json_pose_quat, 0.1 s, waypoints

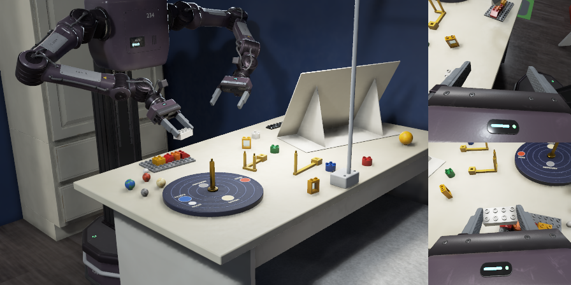R 512 -134 94, 80 17 -57, 21 -98 0, 62. L 407 166 112, 21 -79 -57, -97 -26 0, 110. Base. Camera 1842 -1195 604, -71 64 -31, 68 74 -3
{"right": {"position": [0.512, -0.134, 0.094], "rotation": [0.050, -0.882, -0.094, -0.459], "gripper": 0.062}, "left": {"position": [0.407, 0.166, 0.112], "rotation": [0.280, 0.703, -0.541, 0.367], "gripper": 0.110}, "base": [0.000, 0.000, 0.000]}

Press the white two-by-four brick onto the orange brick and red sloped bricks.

{"right": {"position": [0.499, -0.153, 0.088], "rotation": [0.016, -0.887, -0.028, -0.461], "gripper": 0.053}}
